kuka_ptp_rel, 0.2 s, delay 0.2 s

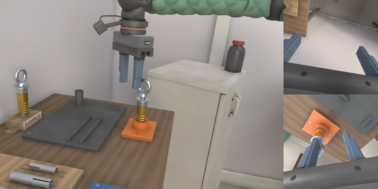R joints 103 76 -104 115 -89 87 -9, 657 -476 126, 0 -1 -100, 74 -67 0, 47. L joints 97 38 -87 89 95 -97 51, 868 190 237, 0 0 -100, 0 100 0, 110. Torso joints 557. Base. Camera 544 117 302, 12 -94 -33, -98 -16 9

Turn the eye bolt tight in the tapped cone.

R: PTP_REL {A1 -0.13, A2 1.82, A3 0.39, A4 1.62, A5 -0.32, A6 0.59, A7 -4.32}
R: GRIP(46.3)
L: PTP_REL {A1 -0.02, A2 0.03, A3 0.00, A4 -0.02, A5 0.00, A6 0.02, A7 -0.05}
SET_base({forward 0.1, left 0.0, turn_left 0.06})
